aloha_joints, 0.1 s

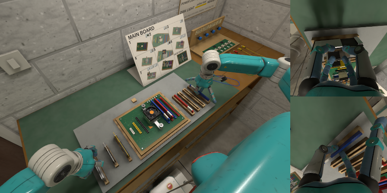R joints 39 66 -41 113 -109 97 136, 404 -362 912, 0 -7 -100, -2 100 -7, 7, tips 0 -10 123, 94 0 110, 0 11 123, -96 0 108. L joints 65 76 -69 129 -99 65 113, 386 243 964, 17 -23 -96, 71 70 -4, 29, tips 0 21 123, 21 0 123, 0 -21 123, -21 0 123. Torso joints 480. Base. Camera 158 162 1521, 51 -35 -79, -58 -81 -2
[1.135, 1.333, -1.208, 2.257, -1.724, 1.136, 1.980, 0.23, 0.000, 0.021, 0.123, 0.021, 0.000, 0.123, 0.000, -0.021, 0.123, -0.021, 0.000, 0.123, 0.679, 1.156, -0.711, 1.969, -1.894, 1.684, 2.377, 0.06, 0.000, -0.010, 0.123, 0.094, 0.000, 0.110, 0.000, 0.011, 0.123, -0.096, 0.000, 0.108, 0.480, 0.000, 0.000, 0.000]

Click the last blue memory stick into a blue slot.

[1.135, 1.334, -1.208, 2.257, -1.724, 1.135, 1.980, 0.23, 0.000, 0.021, 0.123, 0.021, 0.000, 0.124, 0.000, -0.022, 0.123, -0.021, 0.000, 0.123, 0.679, 1.155, -0.711, 1.966, -1.896, 1.683, 2.376, 0.00, 0.000, -0.005, 0.123, 0.096, 0.000, 0.109, 0.000, 0.006, 0.123, -0.096, 0.000, 0.108, 0.480, 0.000, 0.000, 0.000]
